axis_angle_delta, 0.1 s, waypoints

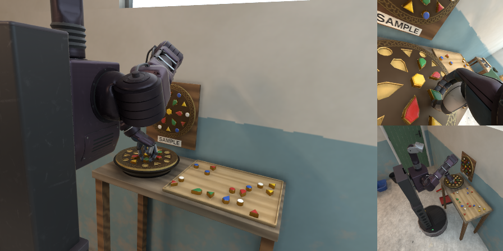R 397 1 60, 0 0 -100, 44 -90 0, 17, tips 12 24 104, 19 53 105, 5 54 105, -8 36 47, -18 35 43. Base. Camera -351 -411 422, 92 31 -25, 33 -94 7

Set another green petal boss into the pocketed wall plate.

position: 0.0 0.0 0.0; rotation: -0.16 -0.39 0.91 0.3; gripper: 0.2; thumb: 0.0 0.1 0.0; index: 0.0 0.0 0.0; middle: 0.0 -0.1 0.0; ring: 0.0 -0.1 0.1; little: 0.0 -0.1 0.1
base: 0.0 0.0 0.0
